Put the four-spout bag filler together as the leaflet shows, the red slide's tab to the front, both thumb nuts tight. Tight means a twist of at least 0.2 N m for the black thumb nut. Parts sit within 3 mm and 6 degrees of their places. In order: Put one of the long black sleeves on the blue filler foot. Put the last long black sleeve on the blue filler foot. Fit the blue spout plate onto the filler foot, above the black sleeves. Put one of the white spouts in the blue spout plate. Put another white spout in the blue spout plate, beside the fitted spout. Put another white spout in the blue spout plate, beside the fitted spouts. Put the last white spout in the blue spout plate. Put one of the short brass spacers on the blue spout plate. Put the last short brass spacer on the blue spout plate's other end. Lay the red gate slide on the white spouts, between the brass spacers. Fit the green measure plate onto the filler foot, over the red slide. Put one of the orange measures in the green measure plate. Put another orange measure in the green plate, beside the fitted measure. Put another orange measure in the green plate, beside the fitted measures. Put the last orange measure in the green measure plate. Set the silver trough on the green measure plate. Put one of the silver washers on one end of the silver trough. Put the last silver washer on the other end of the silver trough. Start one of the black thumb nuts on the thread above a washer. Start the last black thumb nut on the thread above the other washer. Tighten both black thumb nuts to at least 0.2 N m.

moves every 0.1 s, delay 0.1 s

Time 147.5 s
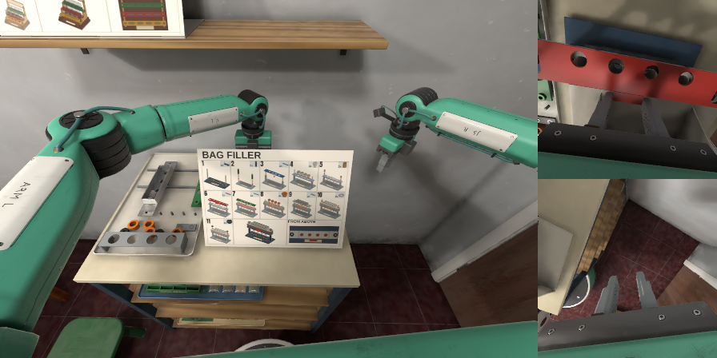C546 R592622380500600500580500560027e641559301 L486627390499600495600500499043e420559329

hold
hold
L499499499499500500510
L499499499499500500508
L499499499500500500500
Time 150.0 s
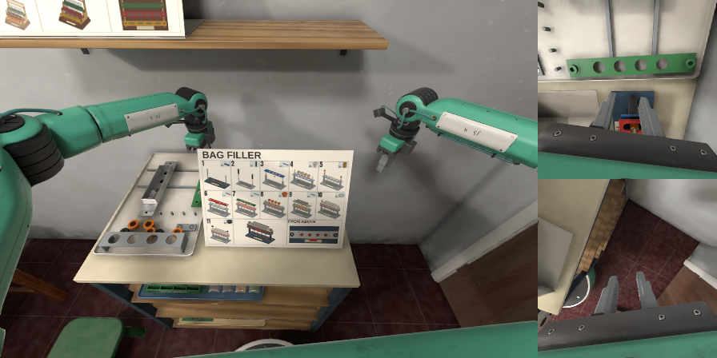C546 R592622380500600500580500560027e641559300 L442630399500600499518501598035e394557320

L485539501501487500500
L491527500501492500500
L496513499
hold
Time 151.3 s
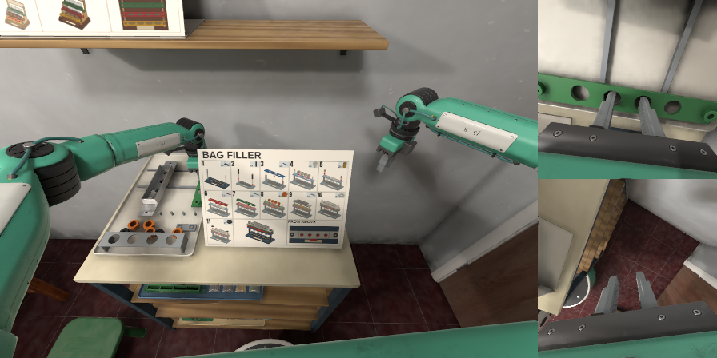C546 R592622380500600500580500560027e641559300 L435652400500600500498500600035e395569320

hold
L499499499
L499499499500499500465
hold
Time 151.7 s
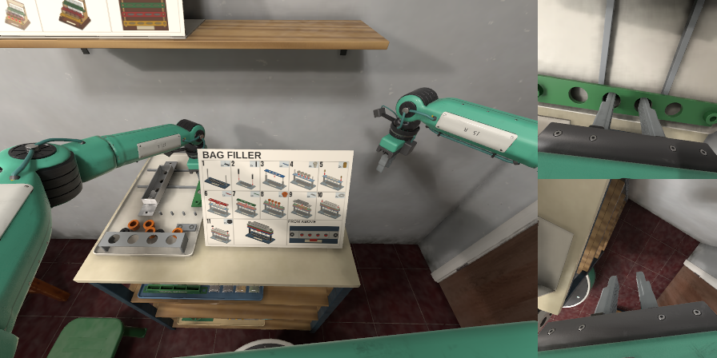C546 R592622380500600500580500560027e641559301 L435653400500600500498500600034e395570320

hold
hold
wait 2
L500487499500501500500
L502473499500503500500
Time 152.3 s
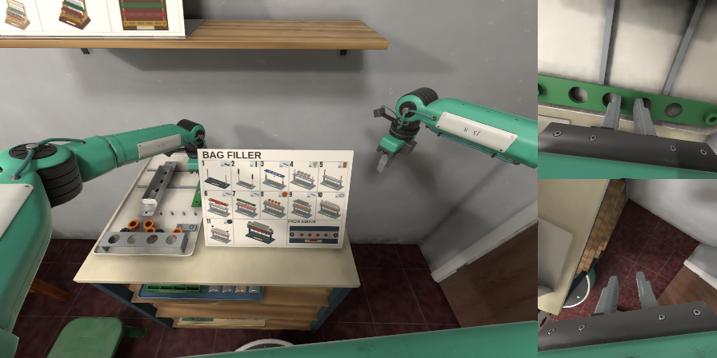C546 R592622380500600500580500560027e641559300 L435653400500600500497500600019e395570320

L508458499500508500500
L513450498500512500500
L517445499500515500500
L518445499500516500500
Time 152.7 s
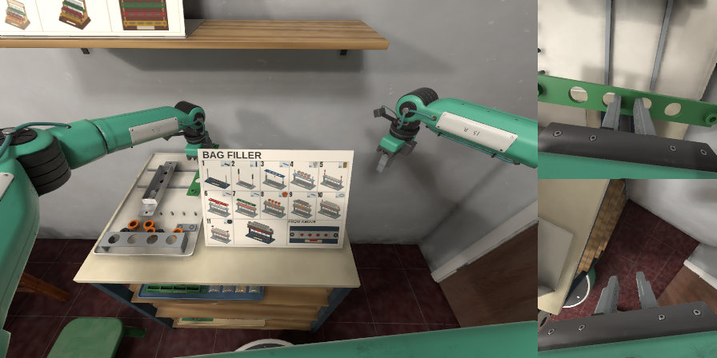C546 R592622380500600500580500560027e641559300 L439635400500600501510499599019e394562320

L517448499500516500500
L516454499500515500500
L519470499500518500500e516484506
L525485499500523500500e520494508
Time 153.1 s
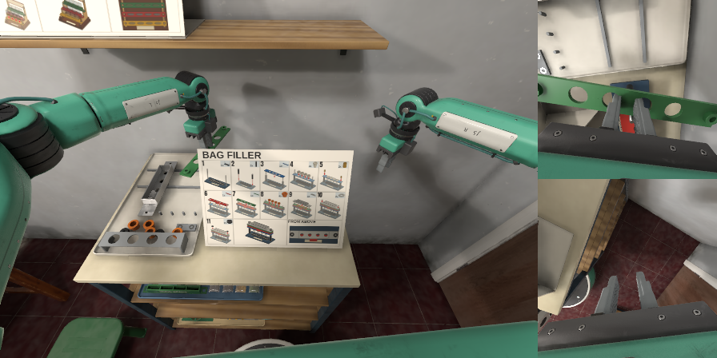C546 R592622380500600500580500560027e641559301 L447615400500600501534499594019e396552321

L531494498500528500500e523500509
L535499498500532500500
L537499499500534500500
L538499498500534500500
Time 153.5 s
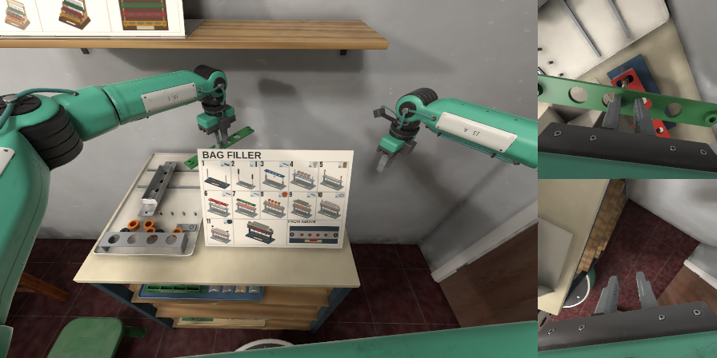C546 R592622380500600500580500560027e641559300 L460613400500600500570500571019e404549324

L538499498501534500500
L537499498501534499500
L536499498500533499500
L533499498500530500500
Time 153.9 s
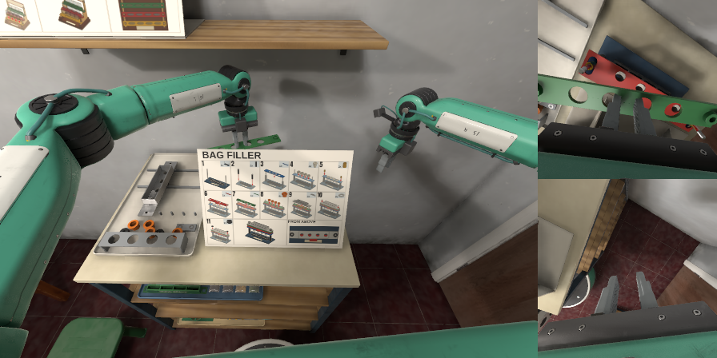C546 R592622380500600500580500560027e641559300 L477613400500600500596500529019e416551327

L524501498501523500500
L515502498501515500500
hold
L501499499500502500500
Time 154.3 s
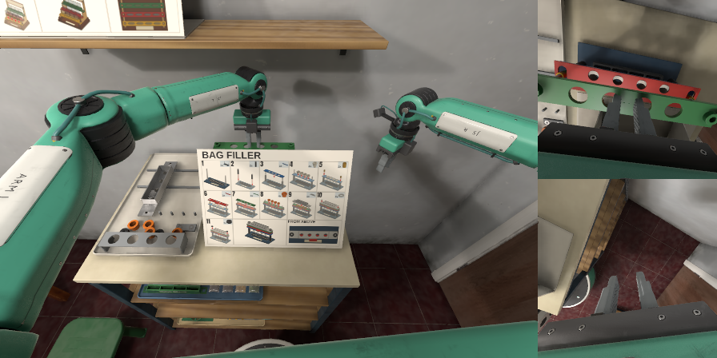C546 R592622380500600500580500560027e641559300 L486614400500600501600500499019e424552329

hold
hold
L499503498
L500507498499500500500
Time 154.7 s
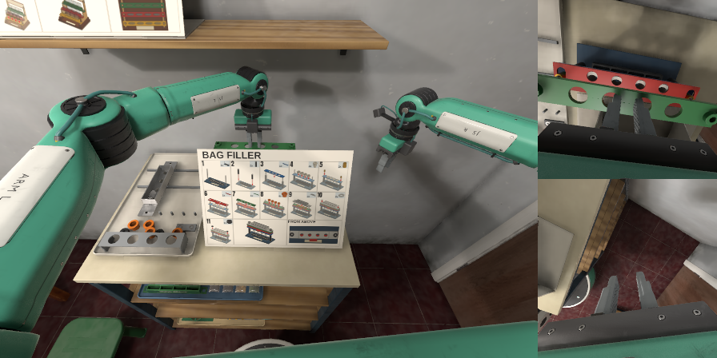C546 R592622380500600500580500560027e641559300 L486614400500600501600500498019e425552329

L500508498
L500506498
L499505498
L499506498
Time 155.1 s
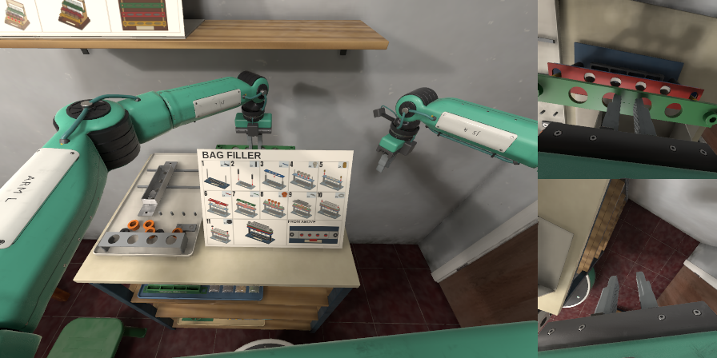C546 R592622380500600500580500560027e641559301 L487617400500600500600500498019e426554329

L499506499
L499506499
L499506498
L499505498
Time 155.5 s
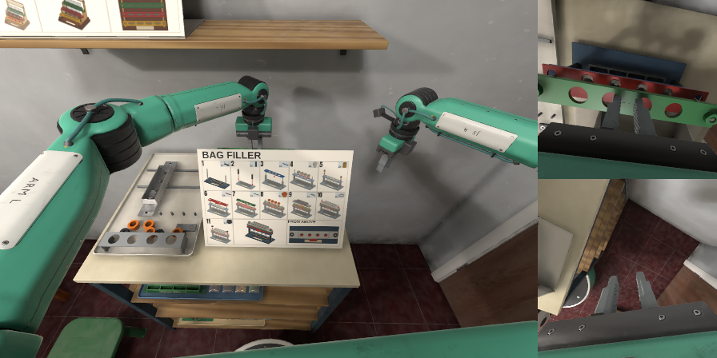C546 R592622380500600500580500560027e641559300 L487620400500600500600500498019e426556329

hold
hold
hold
L498500498
L498497498
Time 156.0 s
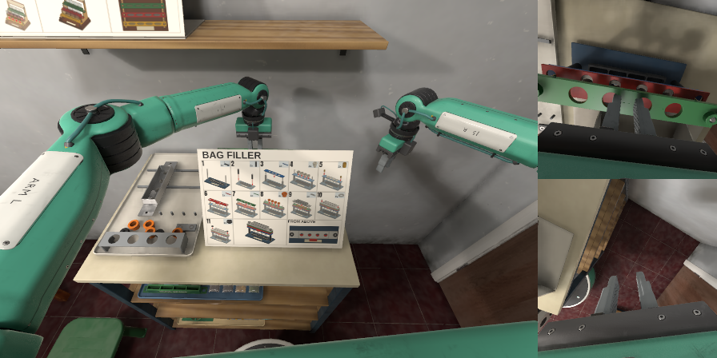C546 R592622380500600500580500560027e641559301 L487621400500600500600500498019e426556330

L498496499
hold
L499499498
L499502498
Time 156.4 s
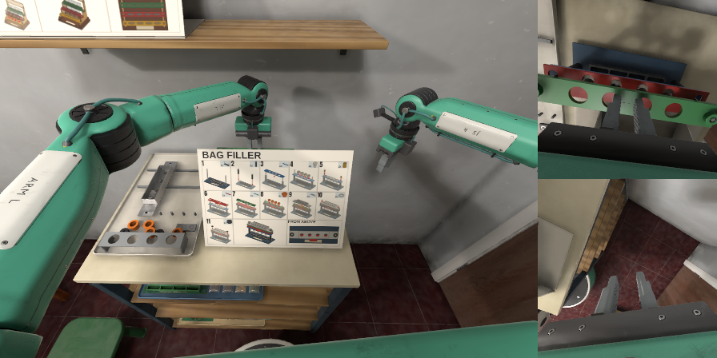C546 R592622380500600500580500560027e641559300 L486620400500600500600500498019e426556329

L499503498
L499503499
hold
hold
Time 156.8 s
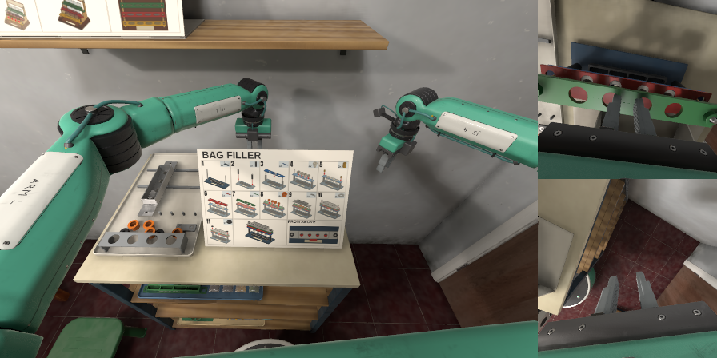C546 R592622380500600500580500560027e641559300 L486622400500600500600500498019e426556329

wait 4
L498498498
hold
hold
hold
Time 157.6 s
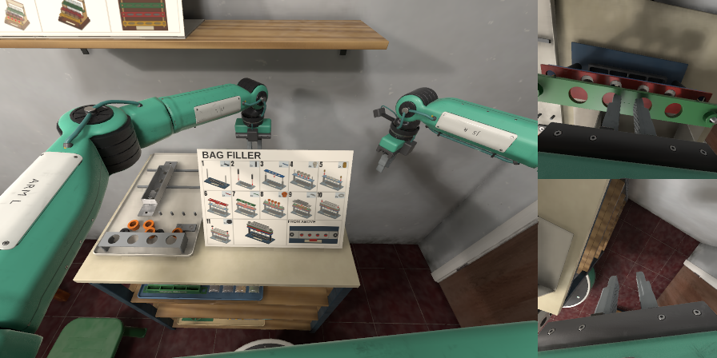C546 R592622380500600500580500560027e641559300 L486621400500600500600500498019e425556329

L499504498
L499508498
L499509499
L499511498
hold
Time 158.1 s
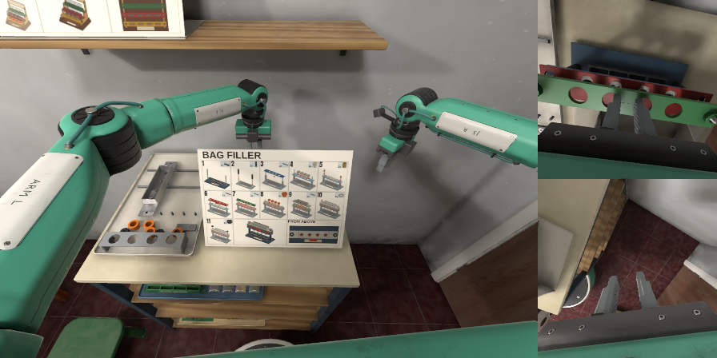C546 R592621380500600500580500560027e641559301 L486622400500600500600500498019e426557330

hold
L499506498
L499501498
L499497499
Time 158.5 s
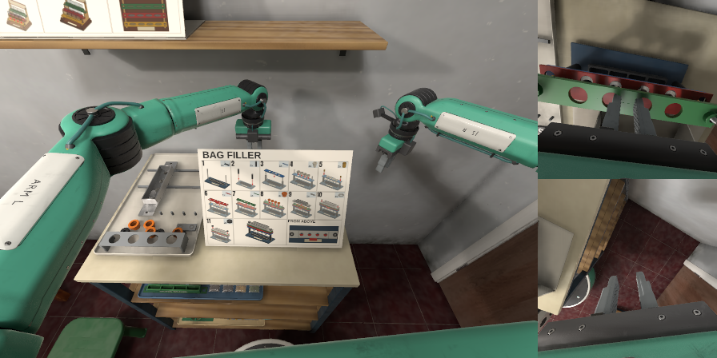C546 R592622380500600500580500560027e641559302 L486622400500600500600500498019e426557330

L499493499
hold
L499495497500500500500
hold
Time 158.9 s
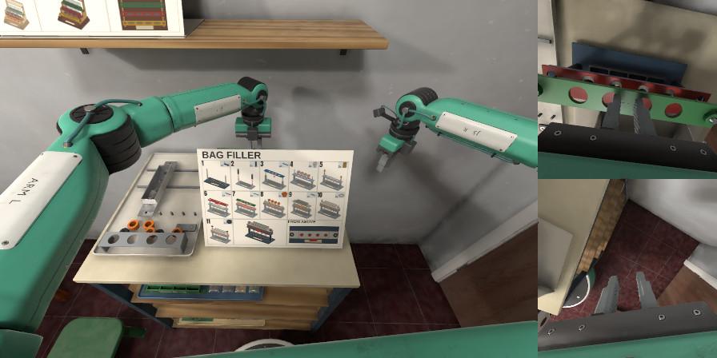C546 R592622380500600500580500560027e641559300 L486621400500600500600500498019e425556329

hold
L500501499
L500503499
hold
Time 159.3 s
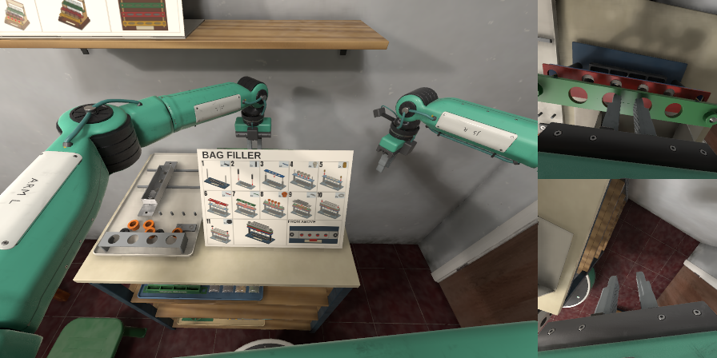C546 R592622380500600500580500560027e641559300 L486621400500600499600500498019e426556329

L499500499
L499501499
L499503498
L499504498
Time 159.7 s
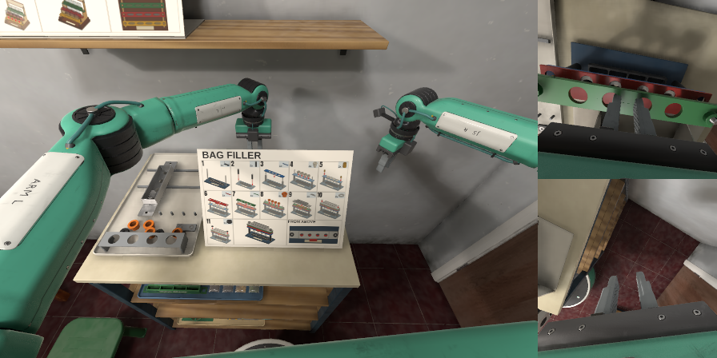C546 R592622380500600500580500560027e641559300 L486622400500600499600500498019e426557329

L499505498
L499506499
L499506499
hold
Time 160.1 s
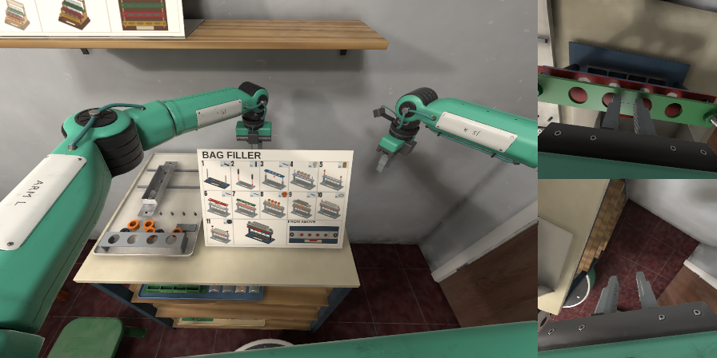C546 R592622380500600500580500560027e641559300 L486624400500600499600500498019e426558329

L499500498
hold
hold
L499499499500500500516
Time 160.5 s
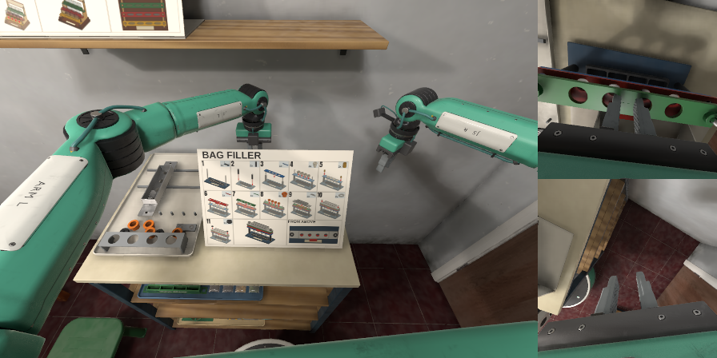C546 R592622380500600500580500560027e641559300 L486625400500600499600500498019e426559329

hold
hold
L499499498
L499497498
L499487498
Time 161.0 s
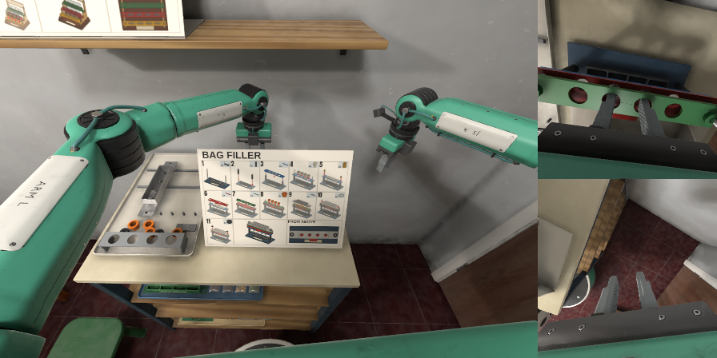C546 R592622380500600500580500560027e641559300 L486625400500600499600500498035e426559329

L497477498
L486475496
L473479493500500500508
L458486490
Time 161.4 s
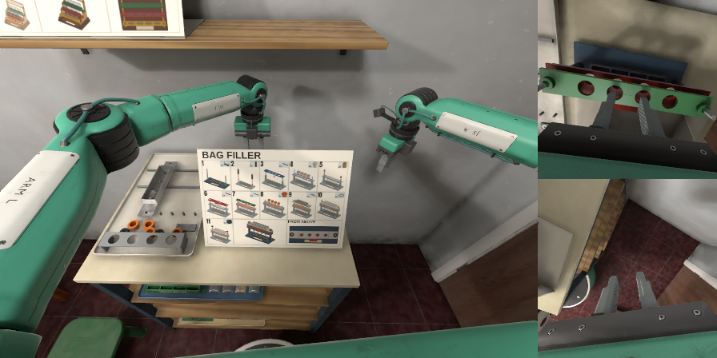C546 R591622380500600500580500560027e641559300 L484618399499600500600501498035e423555329

L450491489
L450494489
L454496490500499500500
L455504490
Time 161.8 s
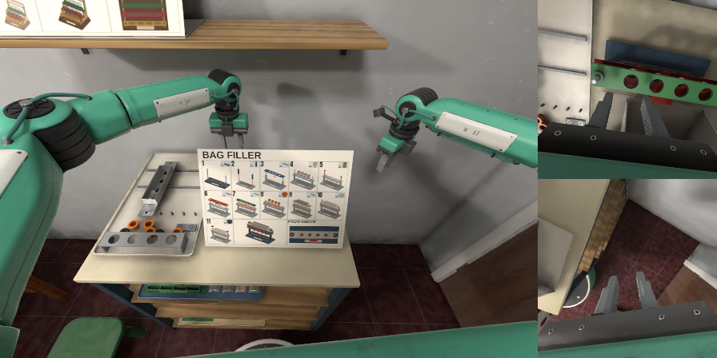C546 R592622380500600500580500560027e641559301 L466614395500600500600500498043e405552325

L453513488
L451519485e464507483
L450521481e463506480
L453521476
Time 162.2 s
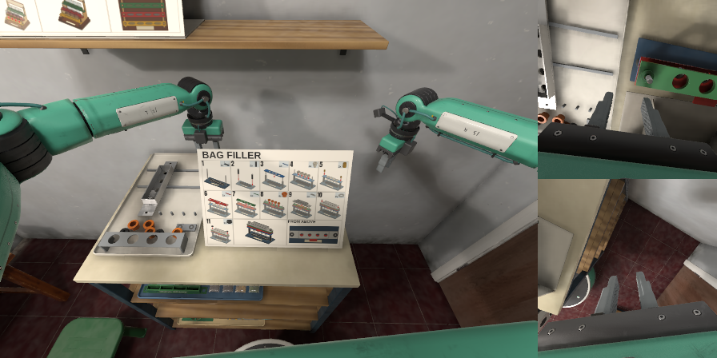C546 R592622380500600500580500560027e641559300 L446619391499600500600501499043e389553318

L457522471
L464521464
L471522457
L481520452500499499500
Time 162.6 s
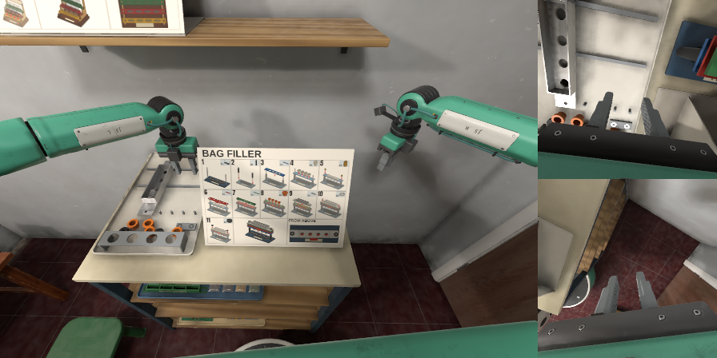C546 R592620380500600500580500560027e641559300 L429627379499600500600501499043e372555307

L490519449
L498517446
L504515446e483502480
L507514450
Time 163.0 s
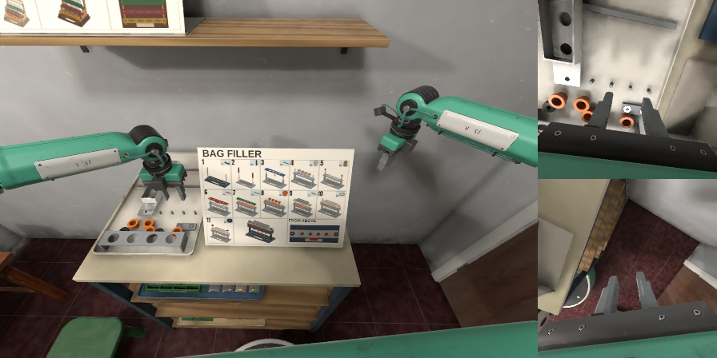C546 R592620380500600500580500560027e641559301 L424636358500600501600500500043e360558294

L508515456
L506517470
L503516485
L501510495
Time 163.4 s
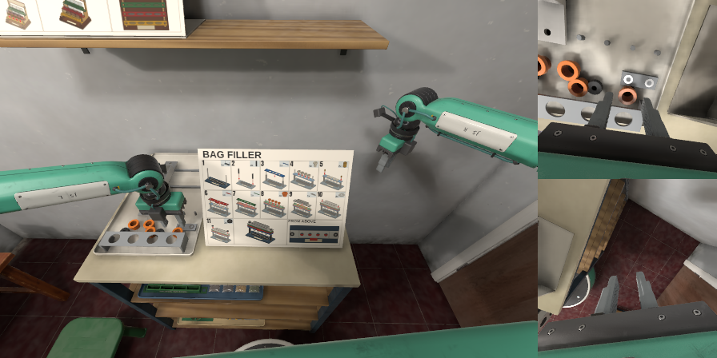C546 R592621380500600500580500560027e641559301 L427643341500600500600500500043e355561288

hold
hold
hold
hold
hold
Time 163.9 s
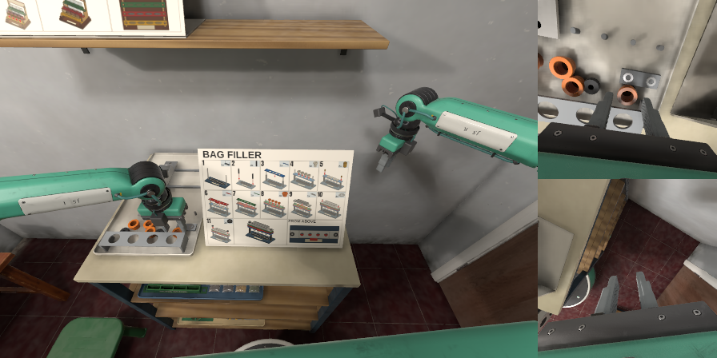C546 R592621380500600500580500560027e641559301 L427646339500600500600500500043e355562288

L500500500
hold
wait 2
L500505499
L500511500
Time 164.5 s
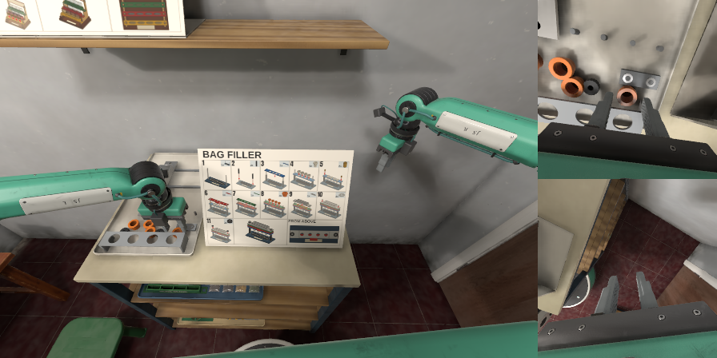C546 R592621380500600500580500560027e641559301 L427646340500600500600500500043e355562288

L499512500
L499508499
L500504499
L500501499
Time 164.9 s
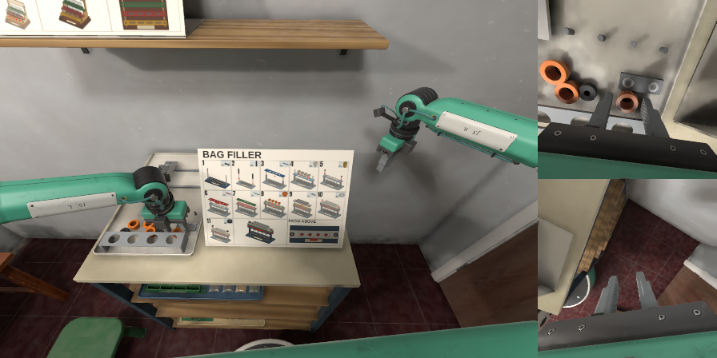C546 R592621380500600500580500560027e641559301 L427651340500600500600500500043e356564289

hold
L499499499501500500460
L500499499501500500460
L500499499500500500467
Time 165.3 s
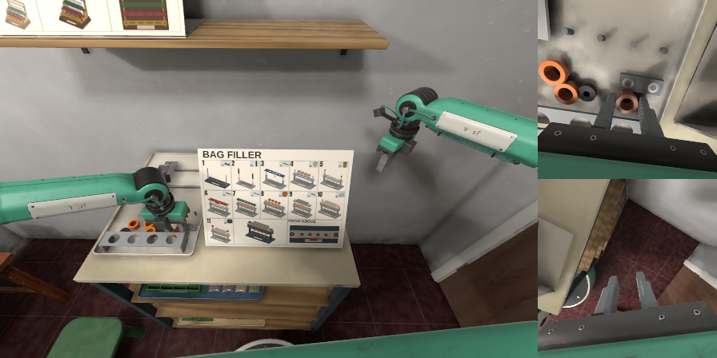C546 R592621380500600500580500560027e641559301 L427651340500600501600500500032e356564289

hold
hold
hold
L499496499
L499492499
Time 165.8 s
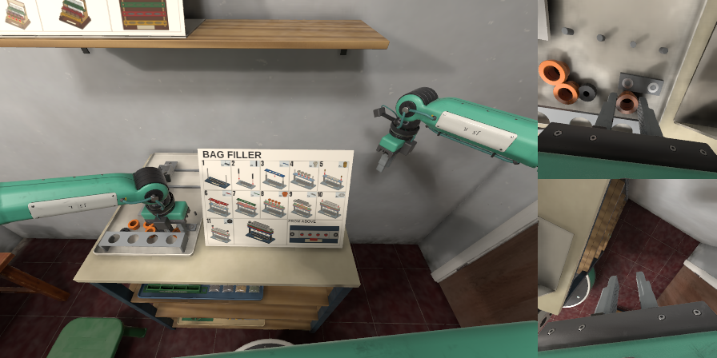C546 R592621380500600500580500560027e641559301 L427651340500600500600500500031e356564289

L500490499
L500491500
L500495503
L500498506
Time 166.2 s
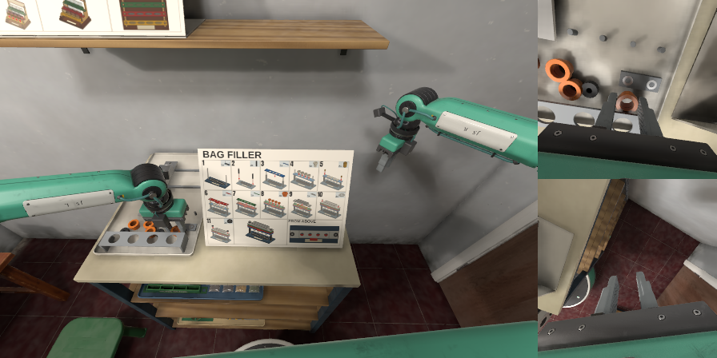C546 R592621380500600500580500560027e641559301 L427648340500600500600500500031e355563289

L500499505
L500497502
L499488501
L498478505e501488502
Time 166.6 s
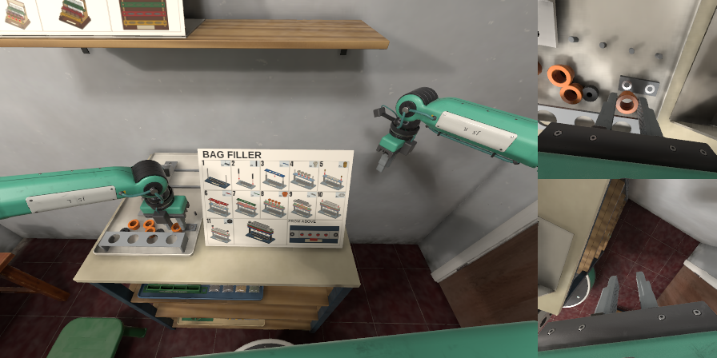C546 R592621380500600500580500560027e641559301 L427647342500600500600500500031e356563289

L496473518
L494474533
L492480544
L492485550
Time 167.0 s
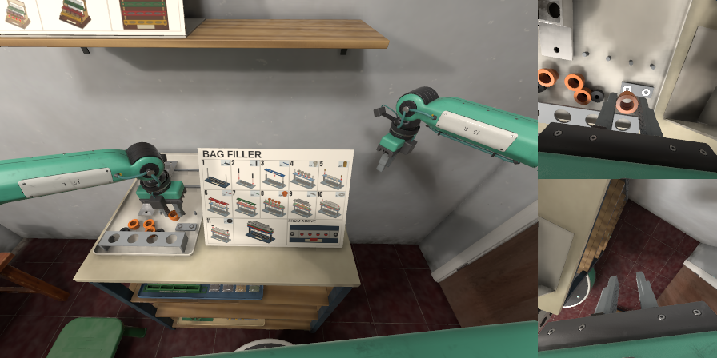C546 R592621380500600500580500560027e641559301 L425637350500600500600500500031e357558291

L495487552
L500485552e527494528
L508483549e532495531
L516480546e535496531
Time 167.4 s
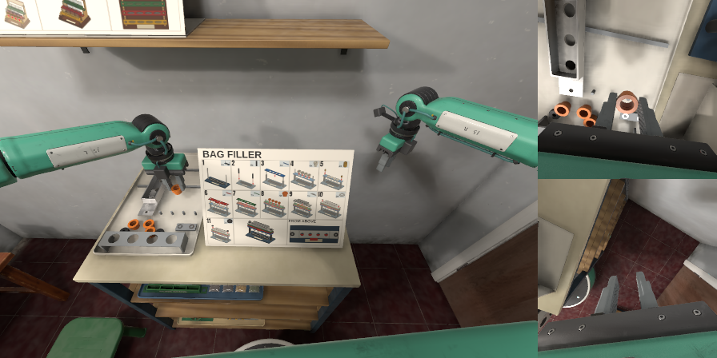C546 R592621380500600500580500560027e641559301 L424631371501600499600499500031e366557301

Re498500504 L527479537e538497531
L537478529e539494528
Re498504503 L545478519501501501500e539494525
L549478512e538490521
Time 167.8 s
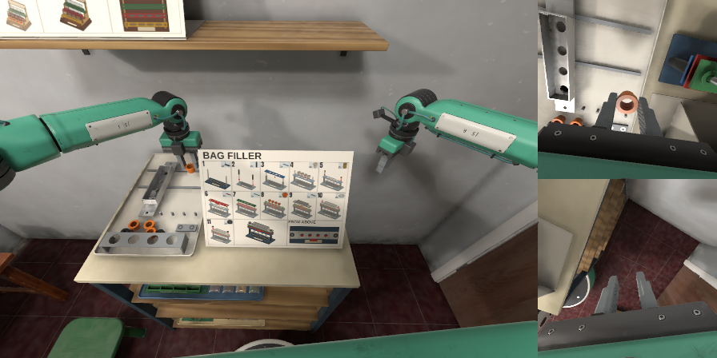C546 R592623380500600500580500560027e641559301 L434624388500600500600500500031e381555313

L551486504
L553490500
L553496497
L553498495
